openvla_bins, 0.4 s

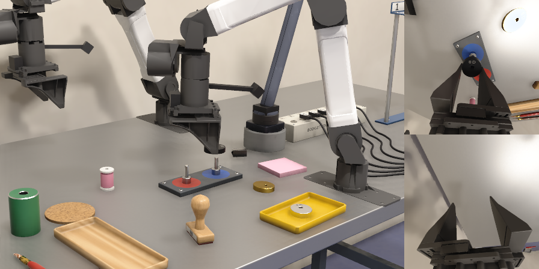R -342 -80 1550, 0 95 32, 64 25 -73, 75. L 24 23 1389, -4 95 30, 11 31 -95, 38. Camera 501, 2 -96 -29

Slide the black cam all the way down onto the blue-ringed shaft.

128 128 128 128 128 128 255 127 132 128 127 129 127 97
